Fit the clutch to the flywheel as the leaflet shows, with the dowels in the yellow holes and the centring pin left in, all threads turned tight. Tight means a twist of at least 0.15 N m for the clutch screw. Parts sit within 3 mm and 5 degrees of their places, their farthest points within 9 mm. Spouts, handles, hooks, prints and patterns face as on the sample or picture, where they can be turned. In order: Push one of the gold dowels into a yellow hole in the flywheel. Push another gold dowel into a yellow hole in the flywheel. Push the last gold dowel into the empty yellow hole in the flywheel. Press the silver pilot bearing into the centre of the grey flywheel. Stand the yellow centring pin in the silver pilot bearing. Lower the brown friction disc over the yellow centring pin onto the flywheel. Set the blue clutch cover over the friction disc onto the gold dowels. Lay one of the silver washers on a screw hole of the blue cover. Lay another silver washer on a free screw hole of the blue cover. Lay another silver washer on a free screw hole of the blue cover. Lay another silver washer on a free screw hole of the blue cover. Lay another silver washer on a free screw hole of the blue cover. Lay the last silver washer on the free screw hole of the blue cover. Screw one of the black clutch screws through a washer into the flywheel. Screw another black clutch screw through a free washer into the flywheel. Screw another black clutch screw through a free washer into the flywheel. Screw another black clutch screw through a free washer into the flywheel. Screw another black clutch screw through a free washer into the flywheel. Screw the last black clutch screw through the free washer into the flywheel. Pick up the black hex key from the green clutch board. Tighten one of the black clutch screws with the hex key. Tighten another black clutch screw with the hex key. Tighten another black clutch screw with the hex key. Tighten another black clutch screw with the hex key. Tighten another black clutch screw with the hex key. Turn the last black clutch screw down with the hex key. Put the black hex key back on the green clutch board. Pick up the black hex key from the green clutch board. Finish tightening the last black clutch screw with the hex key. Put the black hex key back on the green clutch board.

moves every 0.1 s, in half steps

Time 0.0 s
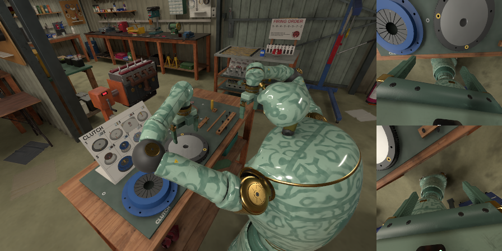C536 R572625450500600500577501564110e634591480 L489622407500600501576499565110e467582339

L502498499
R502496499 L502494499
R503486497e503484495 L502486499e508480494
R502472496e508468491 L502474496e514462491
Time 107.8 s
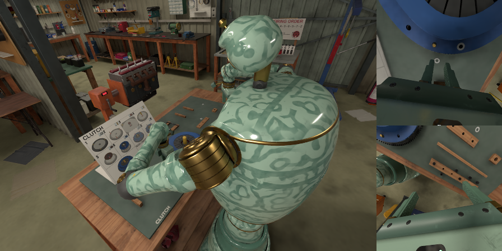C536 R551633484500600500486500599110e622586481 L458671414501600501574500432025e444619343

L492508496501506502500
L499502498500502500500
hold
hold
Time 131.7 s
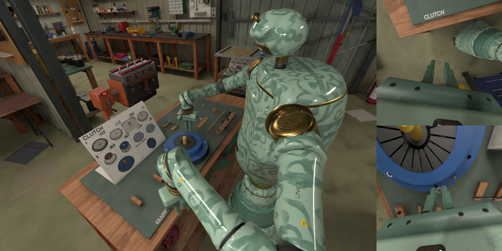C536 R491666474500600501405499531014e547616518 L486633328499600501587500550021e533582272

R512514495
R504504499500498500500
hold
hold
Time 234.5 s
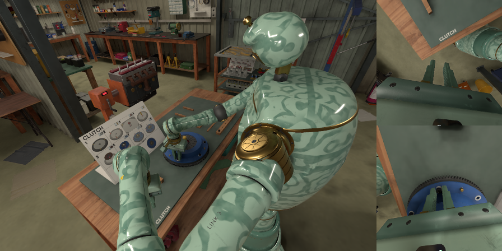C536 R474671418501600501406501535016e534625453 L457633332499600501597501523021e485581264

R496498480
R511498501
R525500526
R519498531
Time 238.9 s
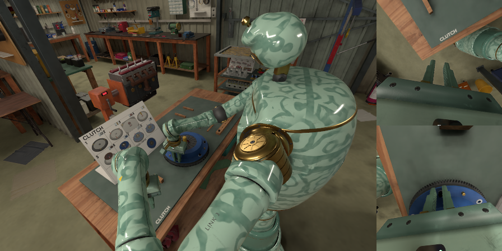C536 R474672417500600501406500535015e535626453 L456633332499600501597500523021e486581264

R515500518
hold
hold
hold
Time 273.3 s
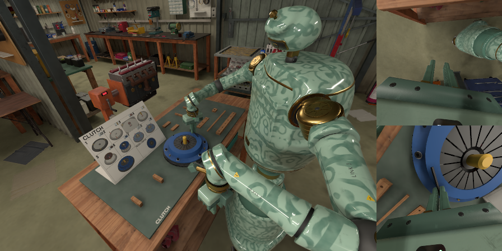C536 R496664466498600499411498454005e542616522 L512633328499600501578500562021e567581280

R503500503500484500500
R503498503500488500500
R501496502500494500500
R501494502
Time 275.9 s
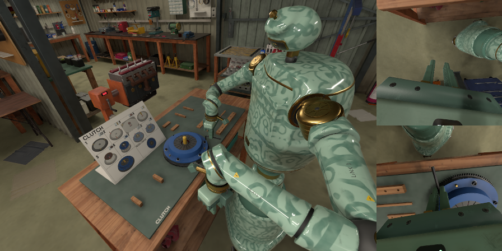C536 R521660446500600500456500410005e538619514 L512633328499600501578500562021e567581280

R491514508493500501500
R497514505
R498510501
R500504500
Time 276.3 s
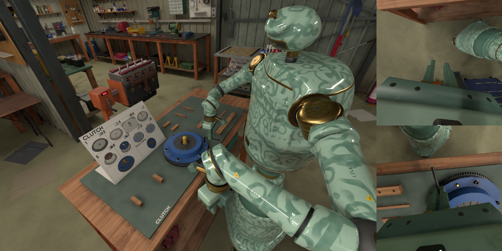C536 R520663447500600497456497410005e542622516 L512633328499600501578500562021e567581280

R502504499
R500506500
R500506500
hold
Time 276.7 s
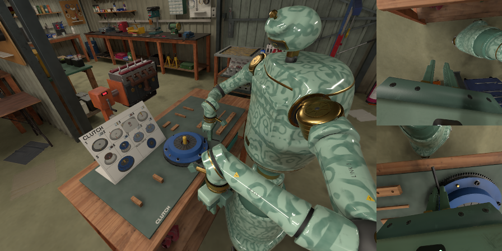C536 R520664447500600497456497410005e543622516 L512633328499600501578500562021e567581280

hold
hold
R499500496500514500500
R496500493500528500500e499504493
R495500491500532500500e499506490
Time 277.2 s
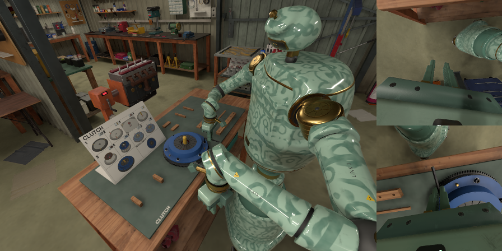C536 R520665446499600497449497414005e542622515 L512633328499600501578500562021e567581280

R495500491498532501500
R494500492498532501500
R494500492498534501500
R492500494500534500500
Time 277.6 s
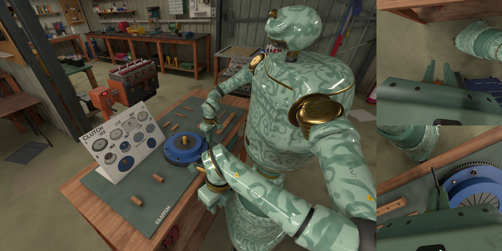C536 R518665444498600498427496431005e541622513 L512633328499600501578500562021e567581280

R492500494500532500500
R492500494498534501500
R490500495498534501500
R490500495499534498500
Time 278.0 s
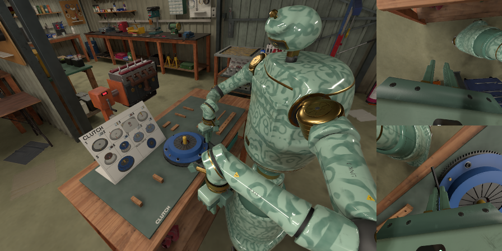C536 R517665443497600498414496448005e539622512 L512633328499600501578500562021e567581280

R490500495500532500500
R495500497498522501500
hold
hold
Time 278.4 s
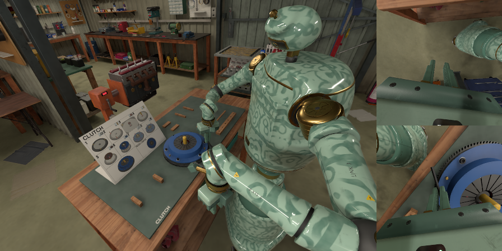C536 R516665443496600498407496464005e538621511 L512633328499600501578500562021e567581280

R501500502500492500500e504506499
R504498502500484500500e506506500
R504496502500486500500
hold
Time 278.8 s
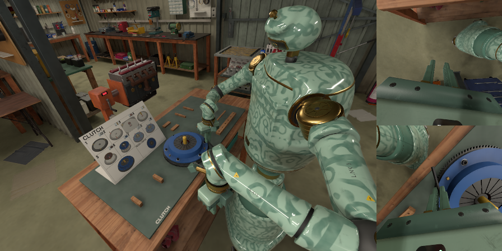C536 R516664443496600498410496456005e539622511 L512633328499600501578500562021e567581280

R501494502
R502490499500498500500
R500478497
R498466488500498500500
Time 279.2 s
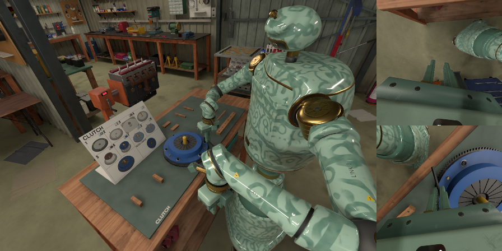C536 R516662443496600498411496455005e537620511 L512633328499600501578500562021e567581280

R492464462502494499500
R485468432503488497500
R479476413503486495500e448486410
R478484406502486496500e460492403
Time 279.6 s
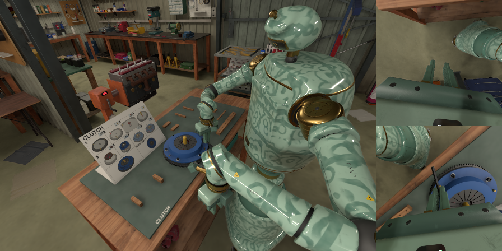C536 R513655429499600500414499449005e527615498 L512633328499600501578500562021e567581280

R483496420502488499500e477498417
R488506442500490500500e491506437
R494522468500494500500e506520464
R498532488
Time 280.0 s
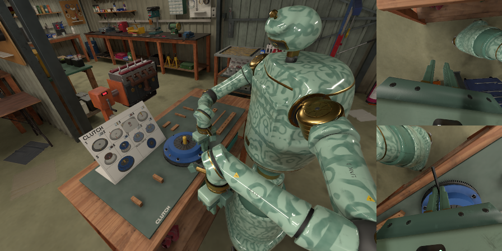C536 R510656416500600501418501442005e524616484 L512633328499600501578500562021e567581280

R499522498
hold
hold
hold
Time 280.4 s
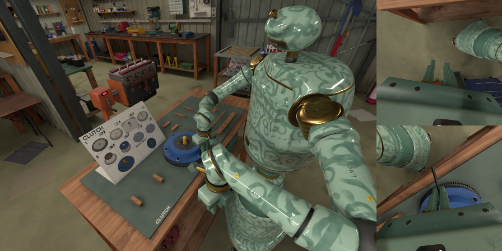C536 R509660416500600501418501442005e525619484 L512633328499600501578500562021e567581280

R498506507495502504500
R496514511491502505500
R496516511493502504500
R498512504
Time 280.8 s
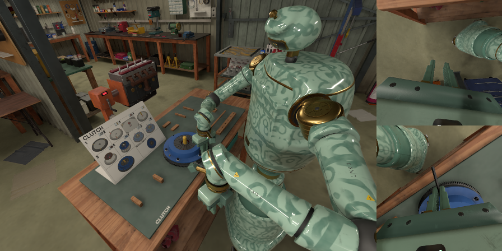C536 R509662418498600497418496443005e529622487 L512633328499600501578500562021e567581280

R500508500
R500506500
R501506502
R501506502
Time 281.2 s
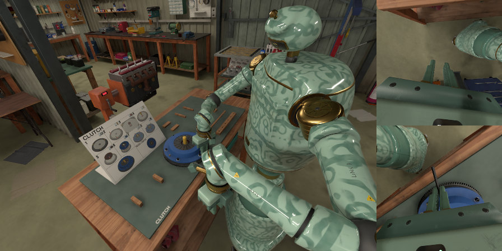C536 R509664418497600497418496443005e529623487 L512633328499600501578500562021e567581280

R501508502
hold
hold
hold
R498500504
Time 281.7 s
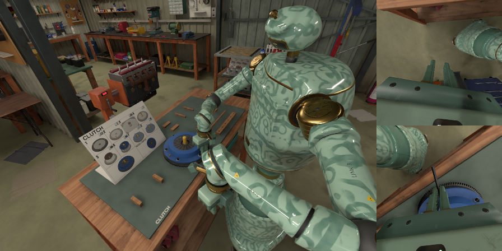C536 R509664417497600497418496443005e529623487 L512633328499600501578500562021e567581280

R498496504
hold
R501500502
R501504502
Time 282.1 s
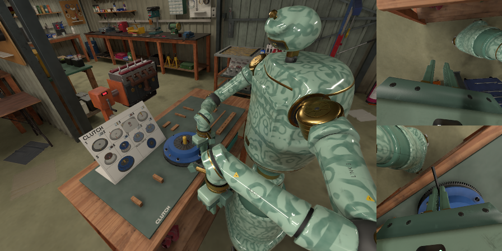C536 R508664418497600497418496443005e529623487 L512633328499600501578500562021e567581280

R500506500
hold
hold
hold
R501500502
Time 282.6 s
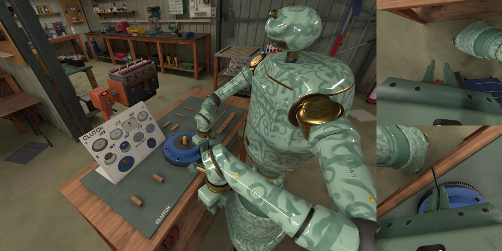C536 R508664418497600497418496443005e529623487 L512633328499600501578500562021e567581280

R500496500
R500496500
hold
R501502502
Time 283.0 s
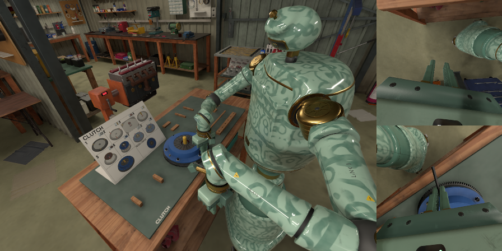C536 R508664418497600497418496443005e529623487 L512633328499600501578500562021e567581280

R500506500
hold
R500504500
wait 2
R500500500
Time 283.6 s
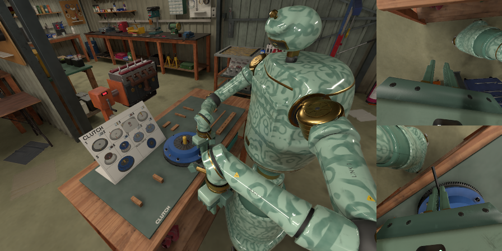C536 R508664418497600497418496443005e529623487 L512633328499600501578500562021e567581280

R500498500
R500496500
R503490500
R503474500
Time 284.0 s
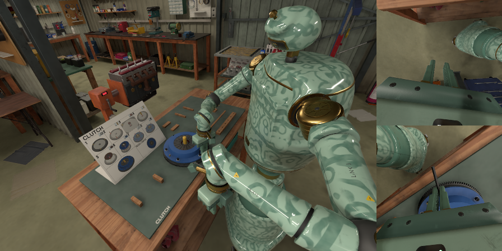C536 R509663418497600497418496443005e529622487 L512633328499600501578500562021e567581280

R503462497502500499500e481476493
R505466490505498496500
R508480488509498495500
R506502492
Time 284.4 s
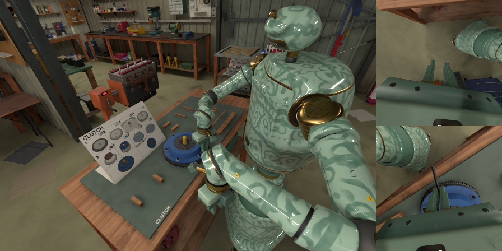C536 R509657416500600501418500443005e524617485 L512633328499600501578500562021e567581280

R503520497502498499500
R500518500
hold
hold
hold
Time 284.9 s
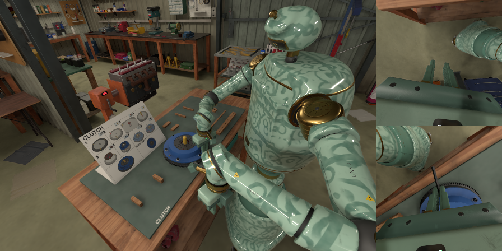C536 R509660416500600501419501442005e525619484 L512633328499600501578500562021e567581280

R498506507493502501500
R495514512486502502500
R496514511487502500500
R498512504
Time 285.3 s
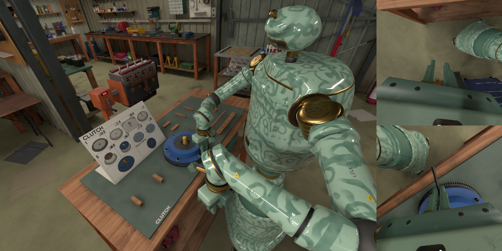C536 R509662418500600494418496443005e529623488 L512633328499600501578500562021e567581280

R500510500
R502506499
R501506502
R501506502
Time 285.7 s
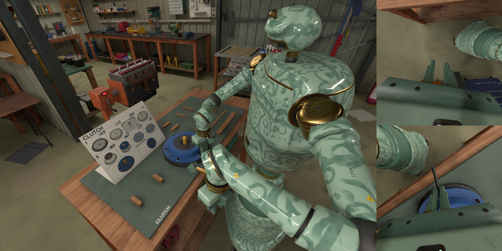C536 R509664417499600493418496443005e530624488 L512633328499600501578500562021e567581280

R501506502
R500506500499500498500
hold
hold
